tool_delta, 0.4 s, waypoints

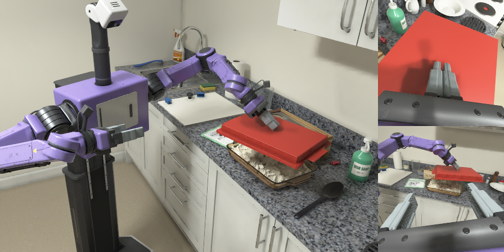R -162 481 922, 76 7 64, 63 -29 -72, 94. L 335 568 1164, 69 60 -40, -50 0 -86, 5. Base. Camera 823, 1 45 89, 100 -3 0

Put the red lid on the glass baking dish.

R500500500 L428402521481501515495 B500500500
